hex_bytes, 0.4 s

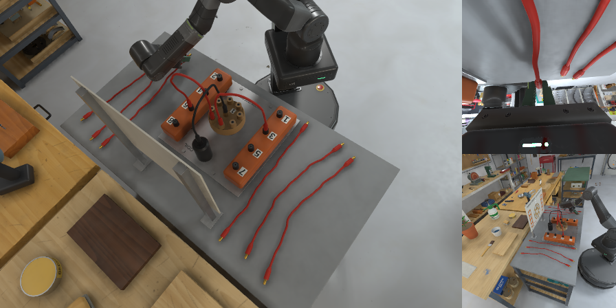R -276 938 873, 44 71 55, -78 0 63, 13. Base. Camera 981, -9 90 42, 100 10 0

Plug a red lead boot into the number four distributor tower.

7AB7F47D07F183680FFFF800800800
